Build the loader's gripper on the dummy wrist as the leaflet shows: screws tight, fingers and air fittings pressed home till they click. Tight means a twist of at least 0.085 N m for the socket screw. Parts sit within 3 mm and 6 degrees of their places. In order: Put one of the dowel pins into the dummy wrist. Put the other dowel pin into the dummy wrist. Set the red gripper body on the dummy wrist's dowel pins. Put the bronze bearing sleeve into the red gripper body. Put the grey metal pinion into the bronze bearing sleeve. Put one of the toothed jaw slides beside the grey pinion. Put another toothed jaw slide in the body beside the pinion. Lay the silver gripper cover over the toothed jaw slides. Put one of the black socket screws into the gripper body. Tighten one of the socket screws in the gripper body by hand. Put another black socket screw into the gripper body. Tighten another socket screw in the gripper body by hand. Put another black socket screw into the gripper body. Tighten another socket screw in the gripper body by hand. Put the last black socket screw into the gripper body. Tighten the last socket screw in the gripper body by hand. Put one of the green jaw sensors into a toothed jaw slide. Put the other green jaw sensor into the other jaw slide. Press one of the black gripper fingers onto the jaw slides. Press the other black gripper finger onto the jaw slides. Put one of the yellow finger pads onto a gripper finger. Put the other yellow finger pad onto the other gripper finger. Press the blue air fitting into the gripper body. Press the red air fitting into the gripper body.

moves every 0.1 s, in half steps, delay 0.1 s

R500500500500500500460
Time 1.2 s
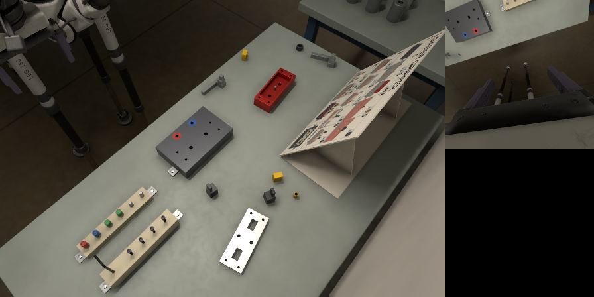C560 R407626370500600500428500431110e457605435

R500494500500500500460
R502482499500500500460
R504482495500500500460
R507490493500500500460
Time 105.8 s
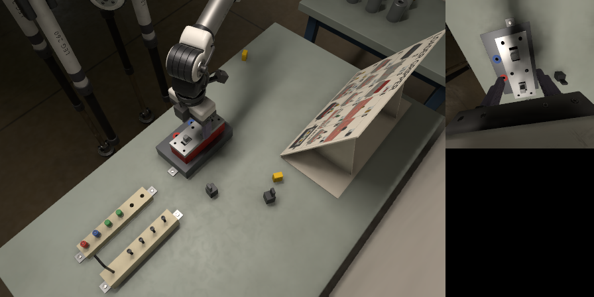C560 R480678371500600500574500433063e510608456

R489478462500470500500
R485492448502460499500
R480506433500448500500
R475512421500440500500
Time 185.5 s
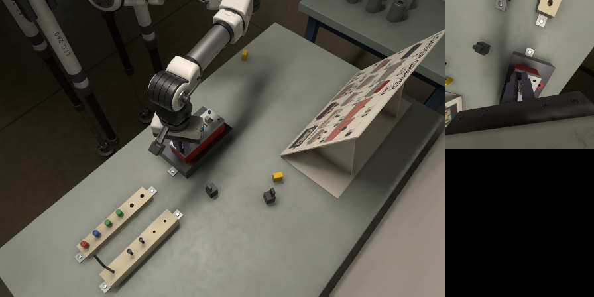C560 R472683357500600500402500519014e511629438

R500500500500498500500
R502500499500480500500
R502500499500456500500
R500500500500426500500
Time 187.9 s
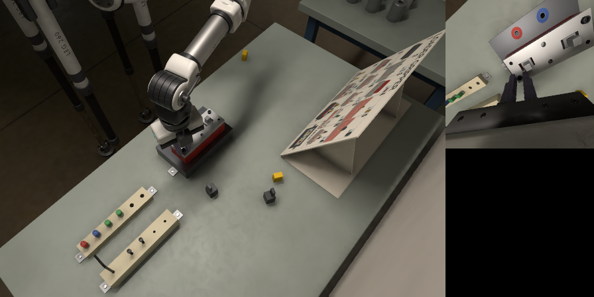C560 R472683357499600500575500566014e510618439

R500500500499384498500
R500500500499386498500
R500500500500388500500
R500498500500402500500e497488499
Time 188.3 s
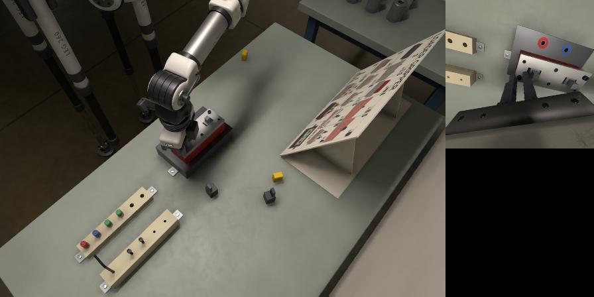C560 R472683357500600500515500599014e509614439

R500500500500422500500
R500500500500452500500
hold
R500500500500496500500
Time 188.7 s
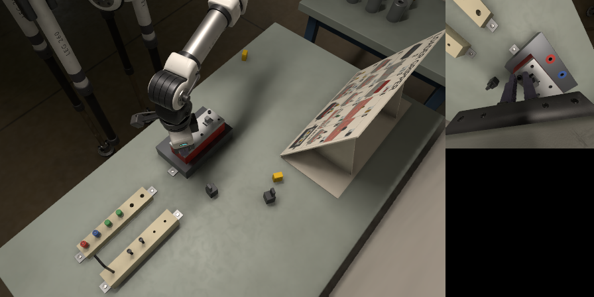C560 R472683357500600500468500595014e509612439

R500500500500500500486
hold
hold
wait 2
R501500502
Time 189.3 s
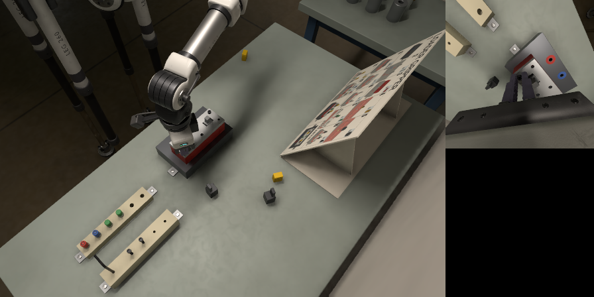C560 R472683357500600500468500595008e509612439

R501500502500502500500
R501500502502520499500
R501500502502544499500
R501500502500574500500
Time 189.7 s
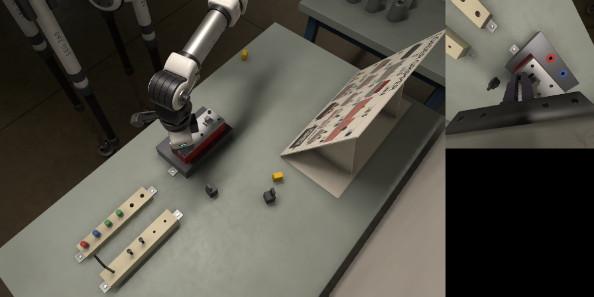C560 R472683357500600500481500598008e509612439

R501500502501598502500
R501500502501612502500
R501500502500616500500
R501500502500616500500
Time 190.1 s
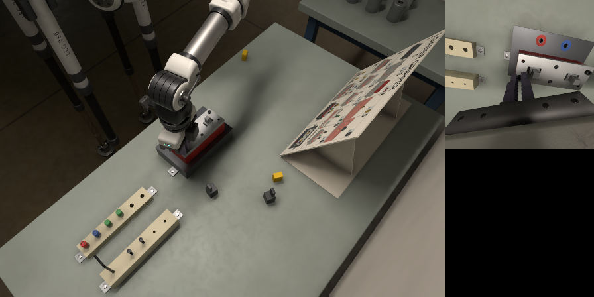C560 R472683357500600500542500591008e510615439

R501500502500616500500e503524498
R498500501500614500500
R498500501500614500500
R498500501500614500500
